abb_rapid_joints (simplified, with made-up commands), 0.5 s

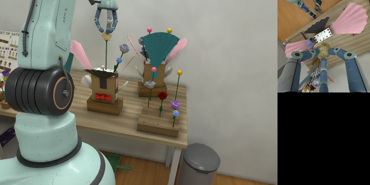R joints 31 20 72 4 88 -32, 432 -247 366, -11 7 -99, 99 2 -11, 27, tips 0 -21 145, 19 11 145, -18 10 145. Torso joints 273. Base. Camera -524 -73 570, 83 -31 -47, -31 -95 7
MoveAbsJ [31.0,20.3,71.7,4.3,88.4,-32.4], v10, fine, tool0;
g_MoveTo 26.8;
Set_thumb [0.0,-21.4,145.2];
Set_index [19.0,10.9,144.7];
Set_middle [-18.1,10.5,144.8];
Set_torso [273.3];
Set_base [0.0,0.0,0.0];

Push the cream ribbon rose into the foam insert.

g_MoveTo 31.9;
Set_thumb [0.0,-23.1,146.8];
Set_index [20.1,11.7,147.2];
Set_middle [-20.6,12.2,147.4];
